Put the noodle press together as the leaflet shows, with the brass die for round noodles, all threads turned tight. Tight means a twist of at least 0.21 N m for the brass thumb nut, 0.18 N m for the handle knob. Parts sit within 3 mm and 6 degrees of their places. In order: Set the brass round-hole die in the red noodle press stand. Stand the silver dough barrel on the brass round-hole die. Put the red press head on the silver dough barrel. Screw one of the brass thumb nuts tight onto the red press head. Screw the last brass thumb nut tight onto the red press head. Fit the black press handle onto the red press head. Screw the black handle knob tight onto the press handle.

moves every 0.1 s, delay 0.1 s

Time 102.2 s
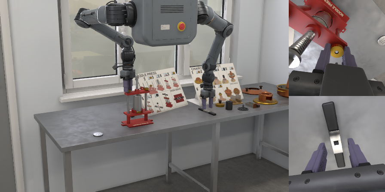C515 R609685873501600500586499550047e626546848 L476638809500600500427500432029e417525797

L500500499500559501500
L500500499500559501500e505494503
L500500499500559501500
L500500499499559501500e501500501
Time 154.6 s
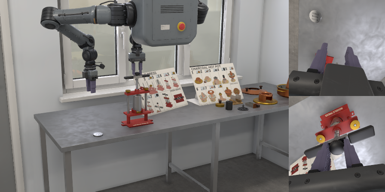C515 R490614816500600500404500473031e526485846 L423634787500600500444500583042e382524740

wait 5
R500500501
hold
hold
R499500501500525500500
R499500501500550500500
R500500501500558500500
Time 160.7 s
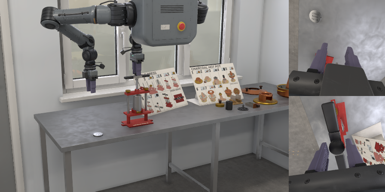C515 R490614817500600500435500576039e527488849 L423634787500600500444500583042e382524740

R499499500500441500500
R500499501500441499500e497495495
R501500500500444499481
R500500500499463500500
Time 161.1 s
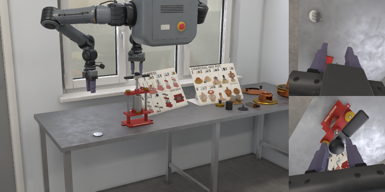C515 R490614817500600501400500498039e526485845 L423634787500600500444500583042e382524740

R500500500500483500500
R500500500500495500500
hold
R500500500500500500500
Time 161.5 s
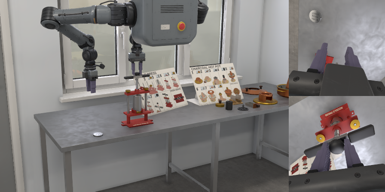C515 R490614817500600501404500473031e525484845 L423634787500600500444500583042e382524740

hold
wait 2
R500500499500524500500
R500500499500547500500
R500500499500556500500
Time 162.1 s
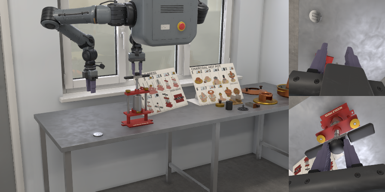C515 R490614817500600501400500497031e527487847 L423634787500600500444500583042e382524740

R500500499500557501500e507513511
R500500499500557501500
R499500499500557501500
R499500499500557501500
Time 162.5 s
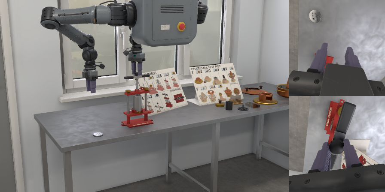C515 R490614817501600501432500573031e530493852 L423634787500600500444500583042e382524740

R499500499500556501500e506512509
R499500499501556501500
R499500500501557501500
R499500500500557501500
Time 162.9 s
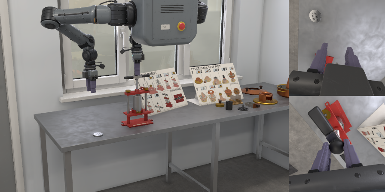C515 R490614817501600500510499599031e532499856 L423634787500600500444500583042e382524740

R499501500500557501500e505513506
R499500500500556500500
R500500500500557500500
R500500500500557500500
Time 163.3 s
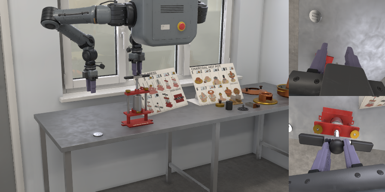C515 R490614817500600500582499557031e535505859 L423634787500600500444500583042e382524740

R500500500501556500500e503512504
R500501500501557500500
R500501500500557501500
R500501500500557501500e505513504
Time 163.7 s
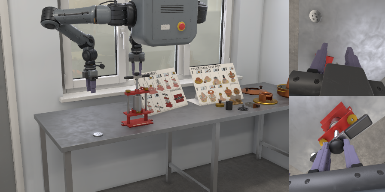C515 R490614817501600501597500475031e537511861 L423634787500600500444500583042e382524740

R500501500500557500500
R500501500500558500500e503511502
R500501500500554500500e501504501
R500500500500535500500
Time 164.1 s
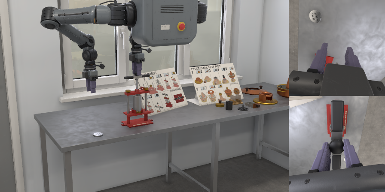C515 R490614817501600500546500411032e538514862 L423634787500600500444500583042e382524740

hold
hold
hold
R500500500500523500500
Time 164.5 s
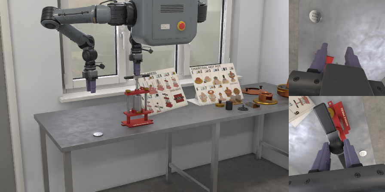C515 R490614817501600500527500404031e538515862 L423634787500600500444500583042e382524740

R500500500500546501500e501499500
R501501500501554501500e499495499
R501501499501552500500
R500500499500533500500
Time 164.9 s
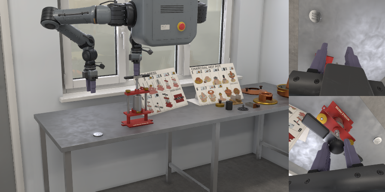C515 R490614817500600501466501406031e538515862 L423634787500600500444500583042e382525740

hold
R500500500500503500500
hold
R500500500500501500515
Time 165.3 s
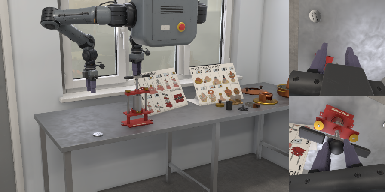C515 R490614817500600501449501414031e538516862 L423634787500600500444500583042e382525740

hold
hold
hold
R500498500
R500488500e501489500
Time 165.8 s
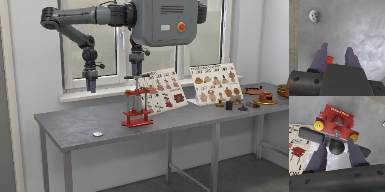C515 R490614817500600501448501414046e539516862 L423634787500600500444500583042e382525740

R502476501e505481501
R512470507e515469503
R523471512e526464505
R533481517e537475509
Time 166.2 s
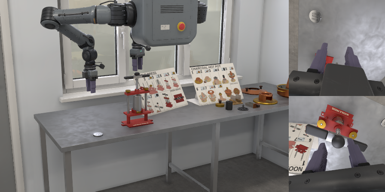C515 R493603819500600501448501414046e545504863 L423634787500600500444500583042e382524740

R540493520e546490512
R542499521
R540500520
R532500517
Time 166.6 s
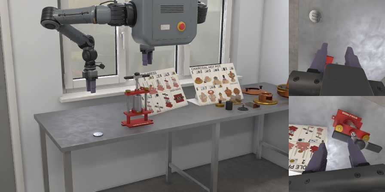C515 R510600827500600500448500414046e566501868 L423634787500600500444500583042e382524740

R523500512
R512501506
hold
hold
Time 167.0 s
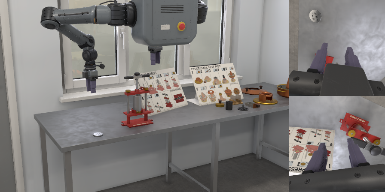C515 R519600831500600500448500414046e574502869 L423634787500600500444500583042e382524740

hold
hold
hold
hold
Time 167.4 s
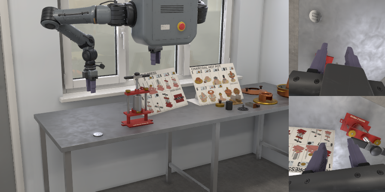C515 R519600831500600501448501414046e574502869 L423634787500600500444500583042e382524740

hold
hold
hold
hold
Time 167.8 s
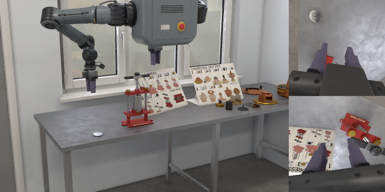C515 R518600831500600501448501414046e574502869 L423634787500600500444500583042e382524740

hold
hold
hold
hold
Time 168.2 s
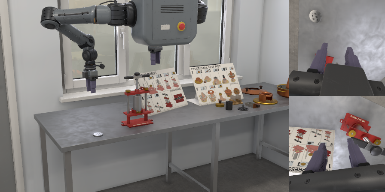C515 R518600831500600501448501414046e574502869 L423634787500600500444500583042e382524740

done
